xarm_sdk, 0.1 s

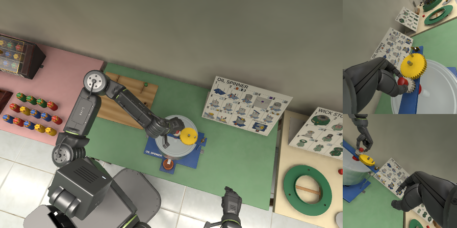R 423 -331 1148, 29 17 -94, 81 47 34, 15, tips 12 20 104, 13 59 106, 5 37 62, -8 34 55, -18 33 50. L 487 3 1069, 3 -1 -100, -96 29 -3, 11, tips 12 -23 104, 13 -55 105, 5 -38 54, -9 -35 48, -18 -34 44. Base. Camera 241 -163 2055, 27 24 -93, 72 -69 3
right.set_servo_cartesian([422.7, -331.4, 1148.1, 160.1, -0.2, 120.0])
right.set_gripper_position(157)
right.move_thumb(12.1, 20.0, 104.4)
right.move_index(12.7, 58.6, 105.5)
right.move_middle(5.3, 36.5, 62.2)
right.move_ring(-8.2, 34.2, 55.0)
right.move_little(-18.3, 33.3, 49.9)
left.set_servo_cartesian([486.9, 2.7, 1068.6, -178.1, -0.1, -106.7])
left.set_gripper_position(113)
left.move_thumb(12.5, -22.9, 104.3)
left.move_index(12.9, -54.7, 105.4)
left.move_middle(5.3, -37.7, 54.3)
left.move_ring(-8.5, -34.9, 48.4)
left.move_little(-18.5, -34.1, 44.3)
base.move(0.0, 0.0, 0.0)

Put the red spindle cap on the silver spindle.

right.set_servo_cartesian([422.8, -331.2, 1148.2, 160.1, -0.2, 120.0])
right.move_thumb(12.2, 20.1, 104.5)
right.move_index(13.4, 58.7, 105.5)
right.move_middle(5.2, 36.6, 61.7)
right.move_ring(-8.2, 34.2, 55.1)
right.move_little(-18.0, 33.3, 49.3)
left.set_servo_cartesian([486.7, 2.8, 1074.0, -178.2, 0.0, -106.7])
left.set_gripper_position(138)
left.move_thumb(12.5, -21.0, 104.3)
left.move_index(13.0, -57.1, 105.4)
left.move_middle(5.3, -37.8, 54.5)
left.move_ring(-8.6, -34.9, 48.4)
left.move_little(-17.6, -34.2, 43.9)
base.move(0.2, 0.0, 0.0)
